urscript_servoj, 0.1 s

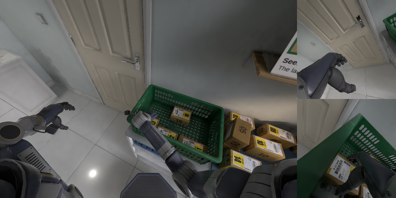R joints -40 22 1 72 -34 -78 67, 489 6 58, 0 0 -100, 91 -42 0, 96, tips 15 -12 123, 21 106 124, 4 105 126, -13 106 122, -27 101 104. L joints 87 17 -38 124 45 -93 -26, 384 388 279, 24 0 -97, -97 -1 -24, 79, tips 15 0 124, 21 -94 125, 4 -94 125, -13 -94 122, -28 -95 107. Torso joints 652. Base. Head 0 50. Camera 110 2 749, 64 0 -77, 0 -100 0
servoj([-0.7022, 0.3756, 0.0103, 1.2634, -0.5913, -1.3686, 1.1677]) # right
rq_move(0) # right
set_thumb([0.015, -0.012, 0.123]) # right
set_index([0.021, 0.106, 0.124]) # right
set_middle([0.004, 0.105, 0.126]) # right
set_ring([-0.013, 0.106, 0.122]) # right
set_little([-0.027, 0.101, 0.104]) # right
servoj([1.5224, 0.2996, -0.6545, 2.1677, 0.7866, -1.6195, -0.4467]) # left
rq_move(44) # left
set_thumb([0.015, 0.000, 0.124]) # left
set_index([0.021, -0.094, 0.125]) # left
set_middle([0.004, -0.094, 0.125]) # left
set_ring([-0.013, -0.094, 0.122]) # left
set_little([-0.028, -0.095, 0.107]) # left
set_torso([0.652])
set_base([0.000, 0.000, 0.0000])
set_head([-0.0002, 0.8707])

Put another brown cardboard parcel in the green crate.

set_thumb([0.015, -0.011, 0.123]) # right
set_middle([0.004, 0.106, 0.125]) # right
set_little([-0.028, 0.103, 0.103]) # right
rq_move(45) # left
set_little([-0.028, -0.096, 0.107]) # left
set_base([0.000, 0.000, 0.0001])
